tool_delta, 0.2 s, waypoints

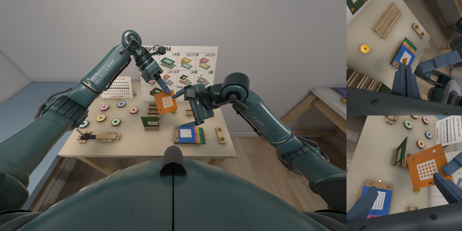R 27 332 304, -62 73 30, -29 -57 77, 108. L -24 304 389, 58 76 -28, 28 -51 -81, 1. Base. Head 0 50. Camera 1293, 0 76 64, 100 0 0

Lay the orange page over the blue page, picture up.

R507514486492503487500 L512504510490505485499 B500500500 E501500
